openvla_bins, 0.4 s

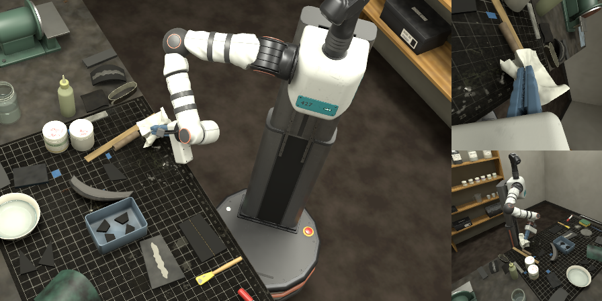R -219 -66 1875, -77 -6 64, -19 -93 -32, 2. Camera 1588, 12 -58 -80

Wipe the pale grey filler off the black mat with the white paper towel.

134 145 132 112 135 115 1
